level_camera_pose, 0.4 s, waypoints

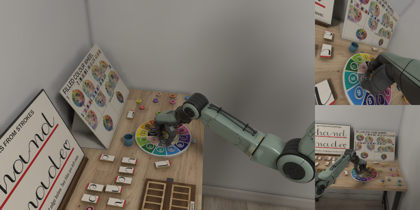R 45 783 842, 0 100 0, -64 0 77, 8, tips 20 37 148, 21 74 149, 8 54 76, -14 51 67. Base. Camera 815, 1 59 81, 100 -2 0
R511696460500600500436500577008t500500500i500500500m500500500r500500500 B500500500

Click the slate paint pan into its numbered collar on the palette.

R511696460500600500436500577010t500499500i500501500r500499501
